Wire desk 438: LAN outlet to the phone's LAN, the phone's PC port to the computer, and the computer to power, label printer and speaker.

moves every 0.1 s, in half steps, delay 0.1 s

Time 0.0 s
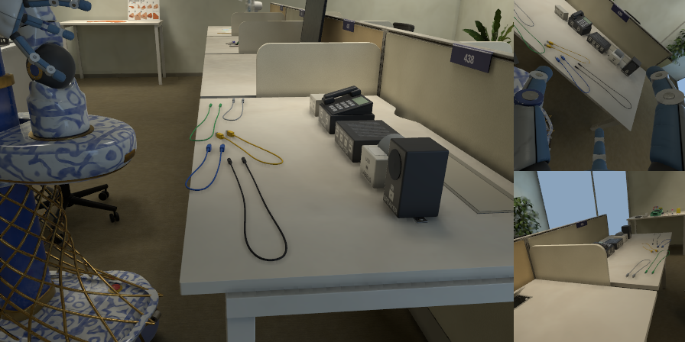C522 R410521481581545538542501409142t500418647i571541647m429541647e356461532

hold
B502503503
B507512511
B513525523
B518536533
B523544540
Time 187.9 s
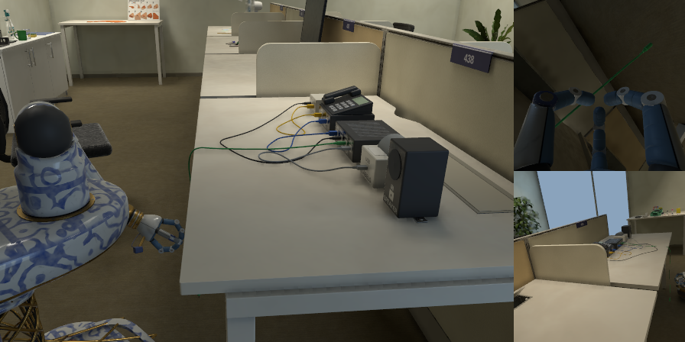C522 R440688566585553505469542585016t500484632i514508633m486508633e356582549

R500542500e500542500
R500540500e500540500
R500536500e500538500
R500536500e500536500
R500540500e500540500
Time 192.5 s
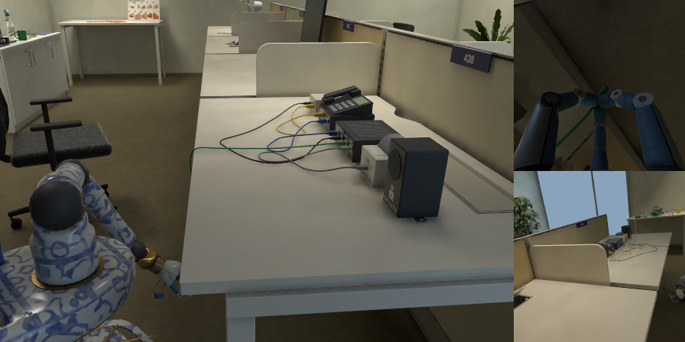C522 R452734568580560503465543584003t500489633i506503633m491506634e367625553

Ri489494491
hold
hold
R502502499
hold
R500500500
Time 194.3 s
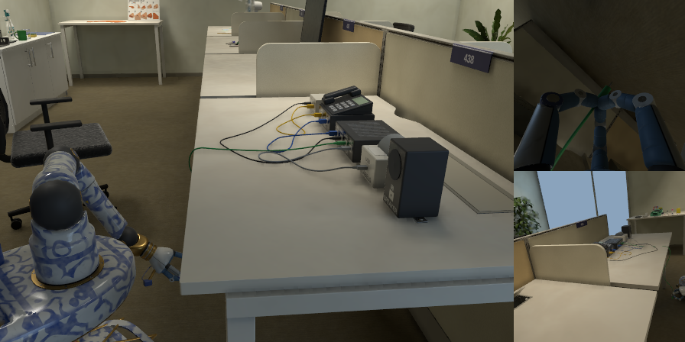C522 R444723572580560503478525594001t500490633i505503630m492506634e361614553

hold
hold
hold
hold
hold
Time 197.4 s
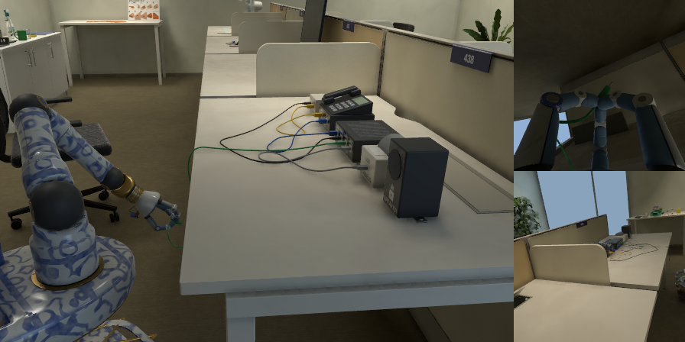C522 R434675582576565508548436560001t500490633i505503630m492506634e352572539

R499424502526522503500e519438467
R499420502526524504500e513444460
R498418501526524504500e512446459
R500418500528524502500e518446457
R500418500528524502500e529446458
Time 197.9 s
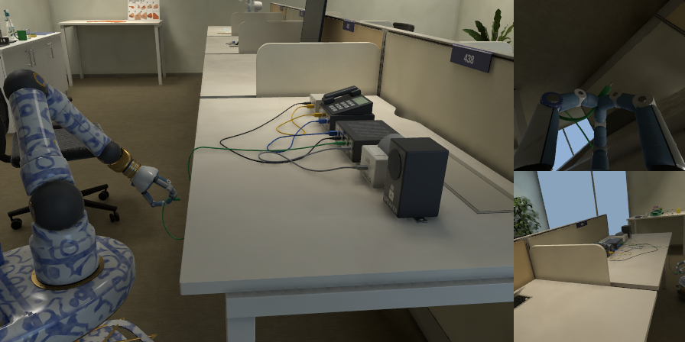C522 R433654583574566508562427530001t500490633i505503630m492506634e358555528

R498418501526524503500
R500418500526524503500
R500418500526526503500
R500418500526526503500e514470458
R500418500526524503500e512474459
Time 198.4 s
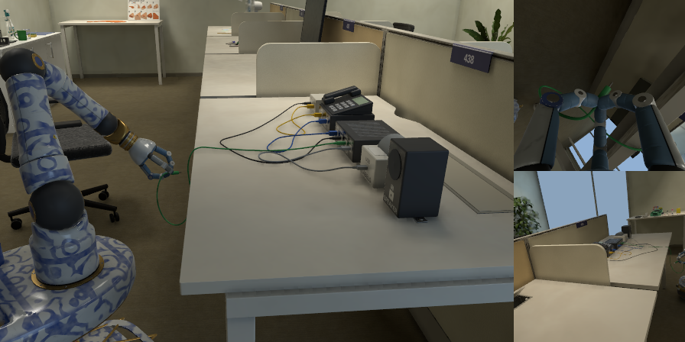C522 R433631582574567508567426495001t500490633i505503630m492506634e365541516

R499418502526524503500e516476462
R499418502526524503500e516478464
R500418500526524503500e517480468
R503418497526526503500e518482469
R511422495526526503500e520484471
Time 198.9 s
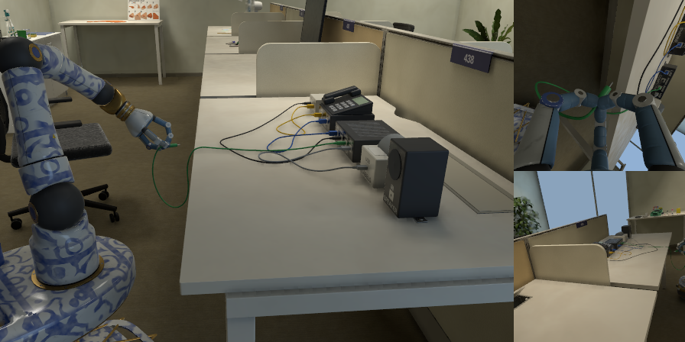C522 R432608582573568508565434462001t500490633i505503630m492506634e370534504

R522426489526524503500e525484472
R537428483525524505500e530482468
R556436470525524505500
R572446461522524504500
R583460456520520502500
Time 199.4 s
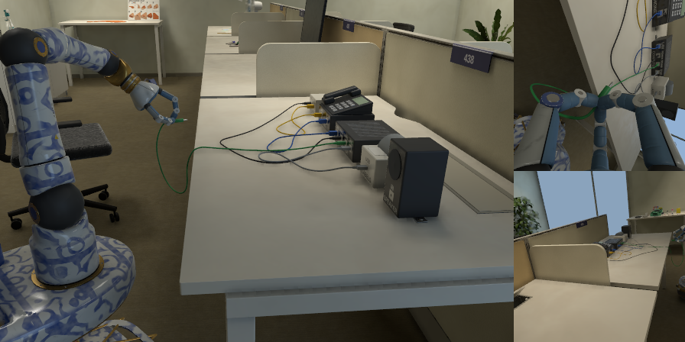C522 R441588578572569508555451433001t500490633i505503630m492506634e379529495

R588472454518516503500
R583478456514514504500
R569484464511512503500
R538492480
hold
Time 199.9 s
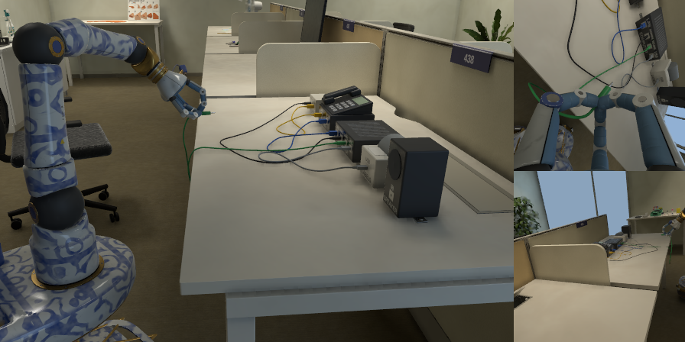C522 R463581566570571508545465418001t500490633i505503630m492506634e392526485

R500498500
hold
R500500500500502500500
hold
hold
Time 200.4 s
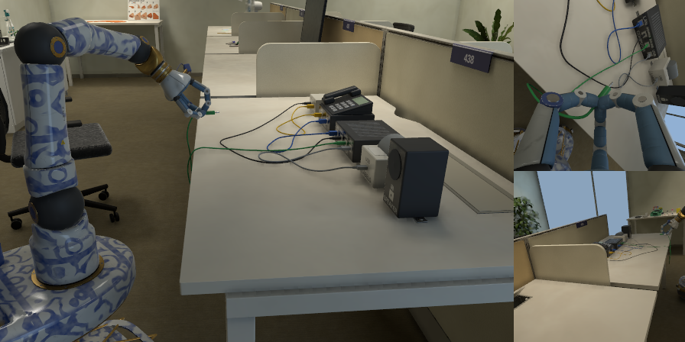C522 R464580566570571508545465418001t500490633i505503630m492506634e392526485

hold
hold
hold
hold
hold
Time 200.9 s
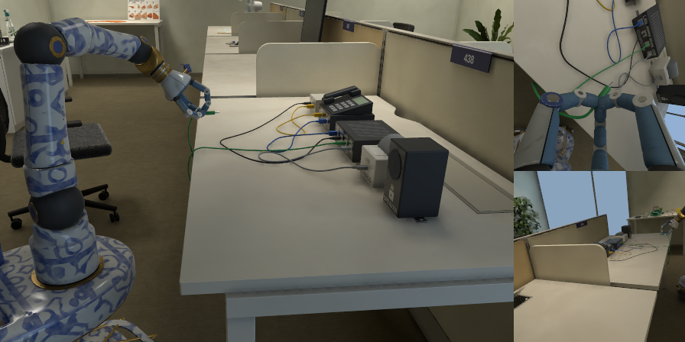C522 R464580566570571507544465417001t500490633i505503630m492506634e392526485

hold
hold
hold
hold
hold
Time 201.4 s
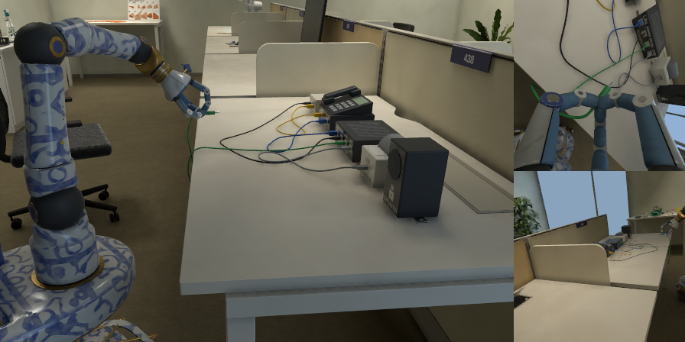C522 R464580566570571507544465417001t500490633i505503630m492506634e392526485

hold
hold
hold
hold
hold
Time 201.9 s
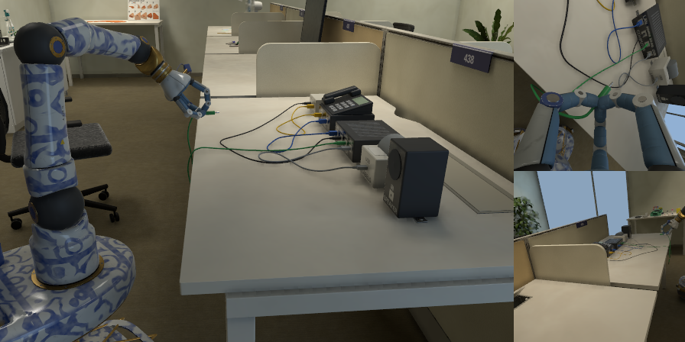C522 R464580566570571507544465417001t500490633i505503630m492506634e392526485

hold
hold
R522500477
R544502453
R560504436500502500500e572502434
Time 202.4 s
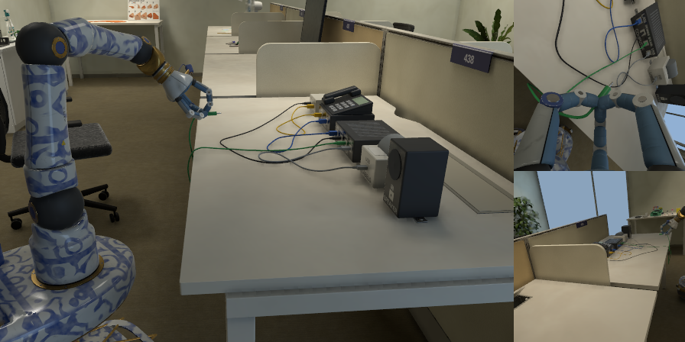C522 R467580562570571507544465418001t500490633i505503630m492506634e394526483

R566504428
R571506424500502500500
R570506422500504500500
R569506425
R569506425500502500500
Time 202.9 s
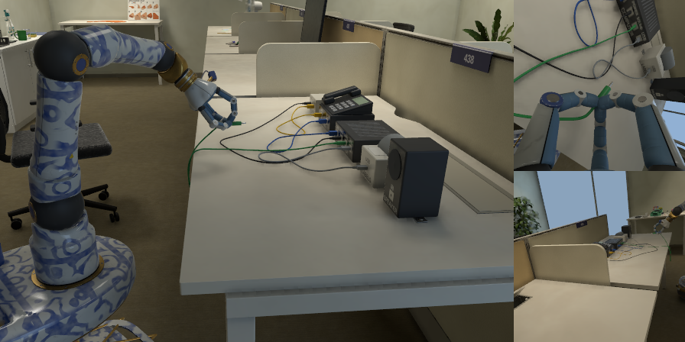C522 R486582542570571506543465417001t500490633i505503630m492506634e411528465

R571508424500502500500e528518448
R571508424498502501500e527520450
R571508424498504501500
R569510425
R569512425500502500500
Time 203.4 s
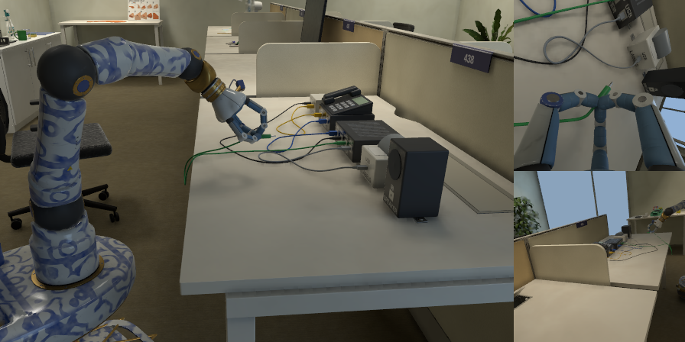C522 R506585521569572504541465416001t500490633i505503630m492506634e418533451

R569512425
R571512424500502500500
R569514425500504500500
R569516425
R569518425500502500500
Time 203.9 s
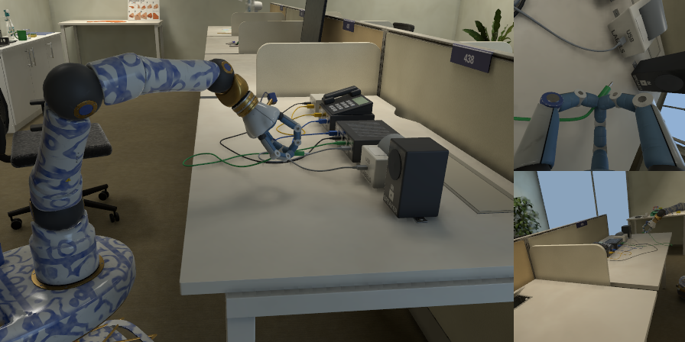C522 R525589500569573503540466415001t500490633i505503630m492506634e424539441

R569520425
R568520427500502500500
R568520427
R569518431499502498500
R562518443499502498500
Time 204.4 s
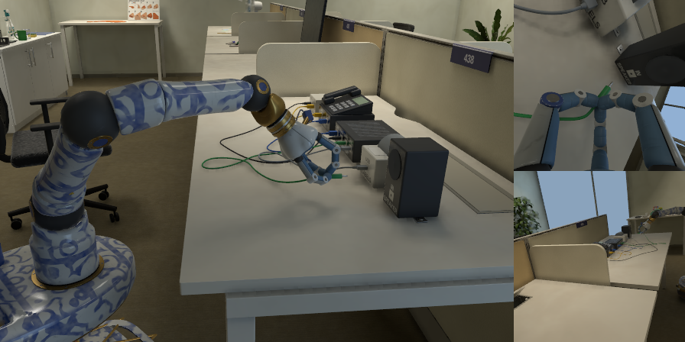C522 R545595480568573502539466414001t500490633i505503630m492506634e434549432

R555516460
R545514476500502500500
R540514486
R538512493
R533512498499502498500
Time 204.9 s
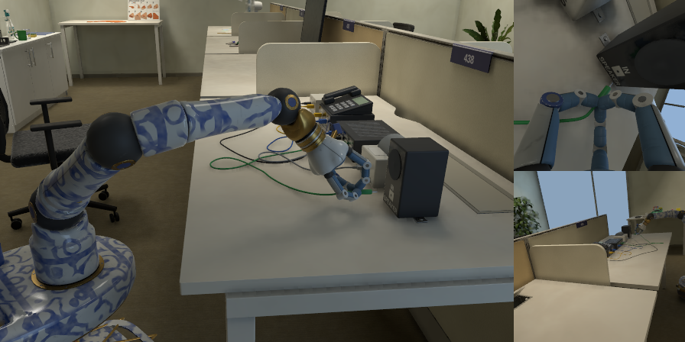C522 R557599472568574502538467414001t500490633i505503630m492506634e443558431

R520508502
hold
hold
hold
R502498501
R505498503
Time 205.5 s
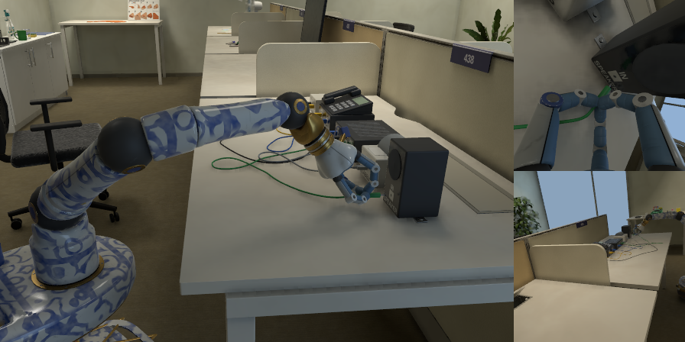C522 R562601471568573501537466414001t500490633i505503630m492506634e447560433

R507500504
R507500504501500498500
R507502502
R508504500
R510504499
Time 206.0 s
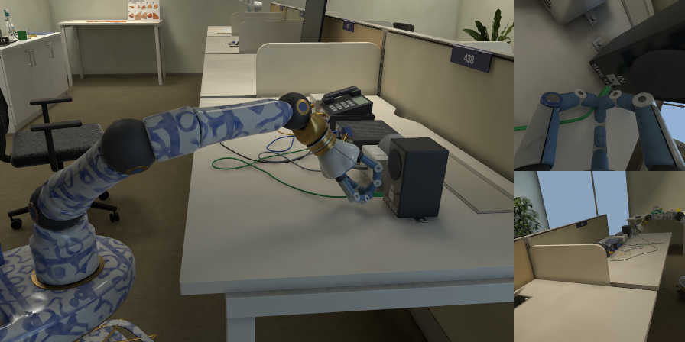C522 R564601472569573501537466413001t500490633i505503630m492506634e448561433

R510504497
R508502498
R509500501
R509498501
hold
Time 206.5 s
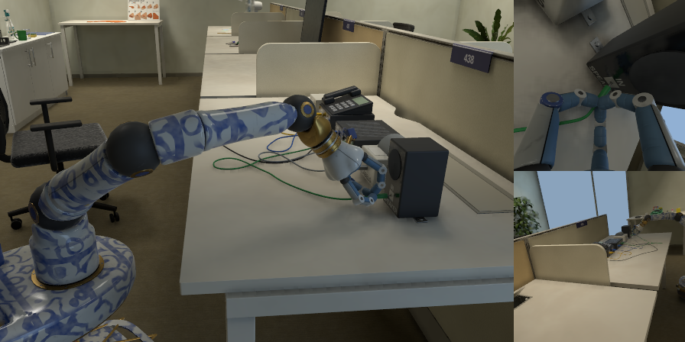C522 R566602472569573501537466413001t500490633i505503630m492506634e450563434

hold
hold
R507500502t500517486i482490482m522486477
R513500502t500524477i475486469m529481462
R516502504t500526475i474485466m530481459
R520502502i474485467
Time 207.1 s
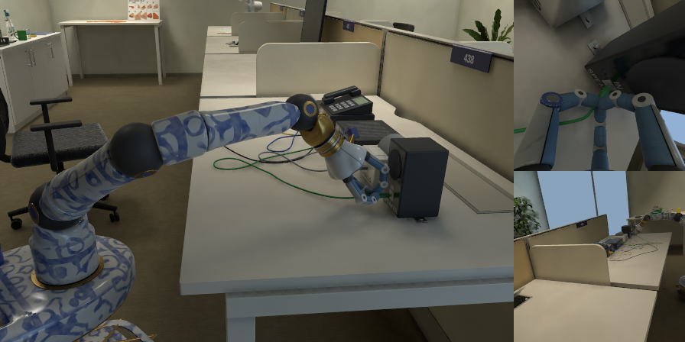C522 R567601472569573501537466414001t500490633i504503630m492506634e451564435

R520502502m531480459
R521500500
R521500500i475485469
hold
R512502498
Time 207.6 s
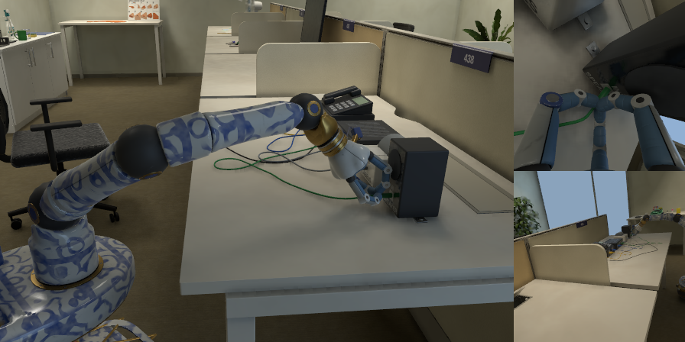C522 R569601473568573501538466414000t500490633i502502628m491506634e453565437

R506502498
R499502498
R495502497
R495500497m532480458
Rt500526475i475485468m532480457
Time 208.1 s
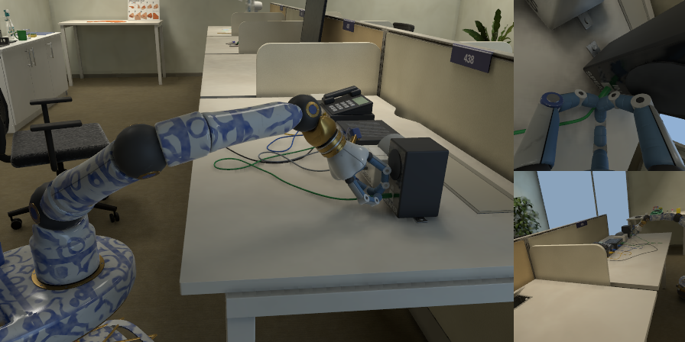C522 R569602473569573501537466414000t500491633i502502629m492507634e452564436

hold
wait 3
Rt500519483i482488479m525482469
Rt500505494i497497495m509491488
Rt500494499i510505503m495499497
Rt500493500i511506503m494500498
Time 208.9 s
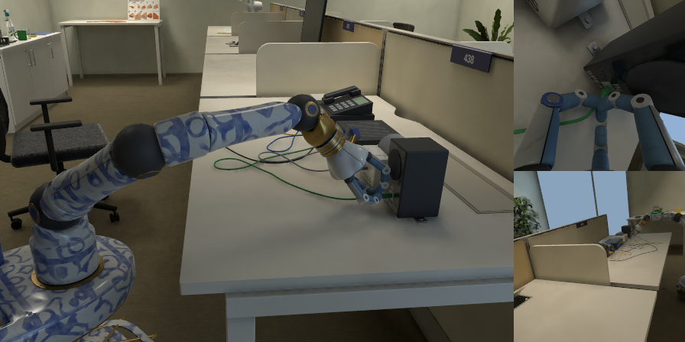C522 R568601472569573501537466413000t500491633i502502629m493508634e452564436

Rm494501500
Ri505503502
hold
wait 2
R498500501
hold
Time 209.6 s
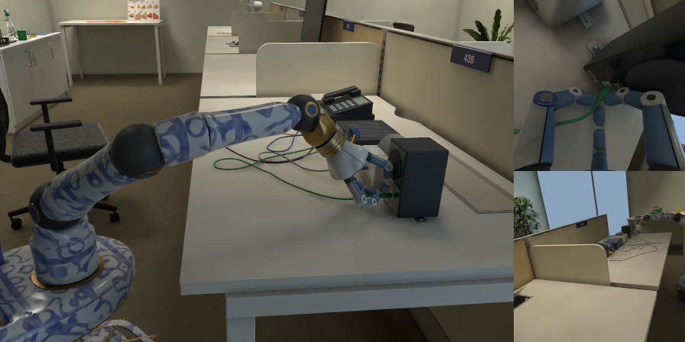C522 R568601472569572501537466413016t500484633i513508633m486508633e452564435

R498496501
R489482499
R479468498t500498500i503501500m497501500
R470460497t500492500i508504500m493504500
R464458498t500487500i512507500m488507500
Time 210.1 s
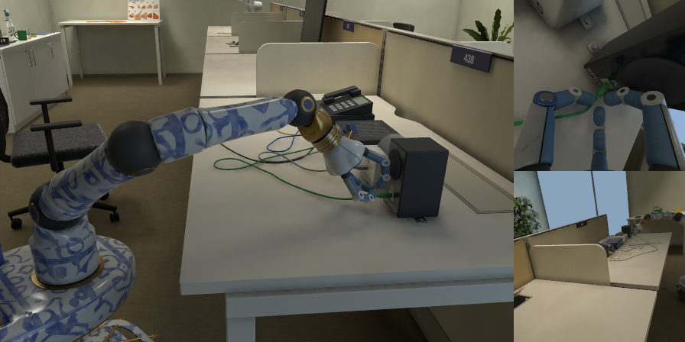C522 R566598472569572501537466413017t500483633i514508633m486508633e449562435

R448452495499500502500t500485503i515509504m485509504
R433446493t500486508i516509511m484509511e444456488
R427442493t500485513i516509513m484509513e433454487
R425440494500498500500t500485510i514508509m486508509
R427440493499498498500
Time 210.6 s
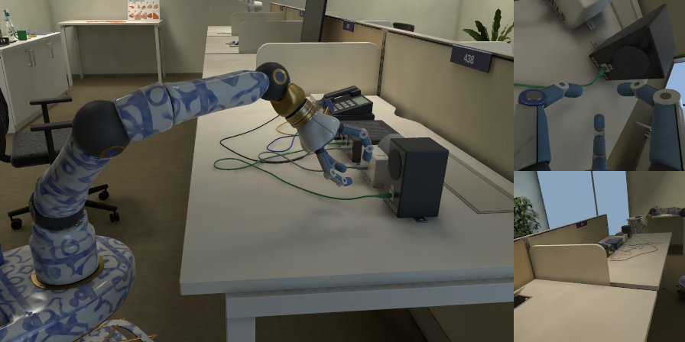C522 R550584471569573501537466414063t500462641i535520643m465520643e436552431

R431440494
R446450495499500498500
R461464497499500498500t500497500
R480480498t500498500
R494492500
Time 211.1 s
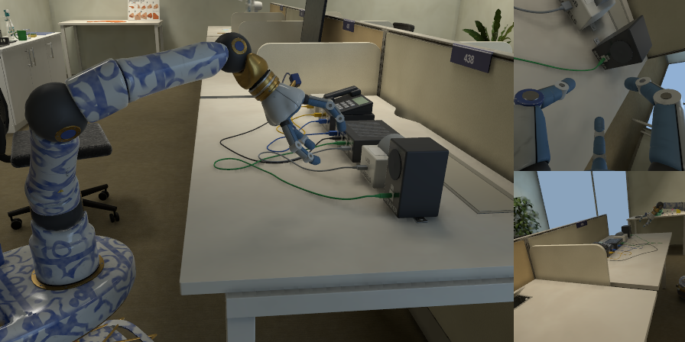C522 R535571469571571501537464414082t500452646i543525646m457525646e421545428

hold
R500500500
hold
hold
hold
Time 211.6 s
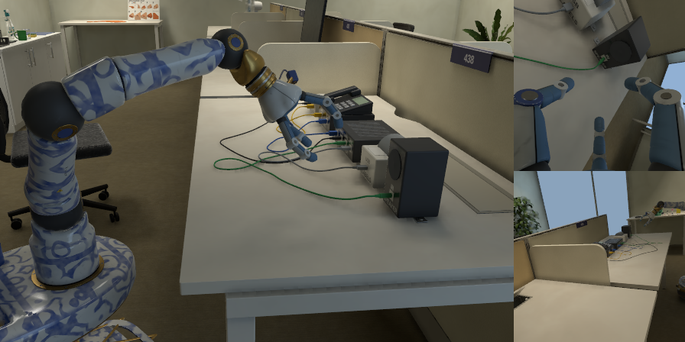C522 R533569469571571501537464414084t500450646i543525646m457525646e420545428

hold
hold
hold
hold
hold
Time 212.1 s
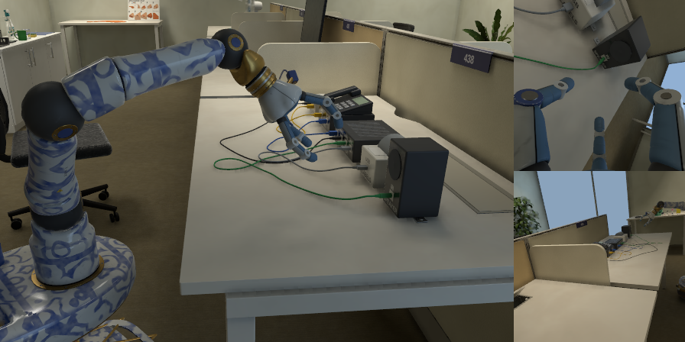C522 R533569469571571501537464414084t500450646i543525646m457525646e420545428

done
